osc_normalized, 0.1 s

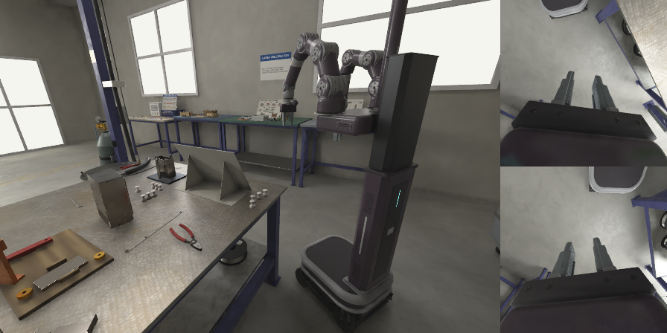R 341 -240 212, 0 0 -100, -21 98 0, 36. L 460 102 332, -1 0 -100, 37 93 0, 36. Base. Camera -608 968 527, 83 -45 -33, -49 -87 -2

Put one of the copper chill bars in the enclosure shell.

[0.000, 0.000, 0.000, 0.000, 0.000, 0.000, 0.23, 0.000, 0.000, 0.000, 0.000, 0.000, 0.000, 0.24, -0.121, 0.116, 0.001]
